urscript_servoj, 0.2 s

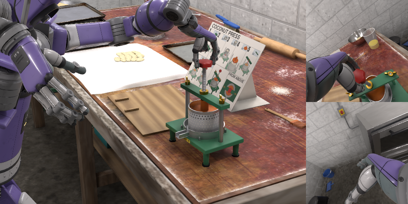R joints 90 131 -28 122 105 -77 114, 303 -459 1324, 72 32 -61, 12 -93 -34, 96, tips 15 -12 123, 21 106 124, 4 106 125, -13 107 122. L joints 101 44 -57 96 45 -106 69, 586 268 1122, 0 0 -100, -81 -58 0, 47, tips 16 -14 125, 23 -76 126, 6 -77 125, -10 -40 66. Torso joints 461. Base. Camera 470 -1335 1678, -3 92 -40, 100 3 -3
servoj([1.5644, 2.2815, -0.4900, 2.1322, 1.8287, -1.3360, 1.9832]) # right
rq_move(0) # right
set_thumb([0.015, -0.012, 0.123]) # right
set_index([0.021, 0.106, 0.124]) # right
set_middle([0.004, 0.106, 0.125]) # right
set_ring([-0.013, 0.107, 0.122]) # right
servoj([1.7698, 0.7743, -1.0008, 1.6673, 0.7922, -1.8507, 1.2061]) # left
rq_move(130) # left
set_thumb([0.016, -0.014, 0.125]) # left
set_index([0.023, -0.076, 0.126]) # left
set_middle([0.006, -0.077, 0.125]) # left
set_ring([-0.010, -0.040, 0.066]) # left
set_torso([0.461])
set_base([0.000, 0.000, 0.0000])

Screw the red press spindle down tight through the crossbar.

servoj([1.5617, 2.2803, -0.4879, 2.1319, 1.8279, -1.3361, 1.9850]) # right
servoj([1.7187, 0.8986, -0.9382, 1.6961, 0.9960, -1.5585, 0.7375]) # left
rq_move(177) # left
set_thumb([0.016, -0.035, 0.121]) # left
set_index([0.022, -0.068, 0.124]) # left
set_middle([0.006, -0.070, 0.123]) # left
set_ring([-0.010, -0.040, 0.063]) # left
set_base([0.000, 0.000, -0.0001])
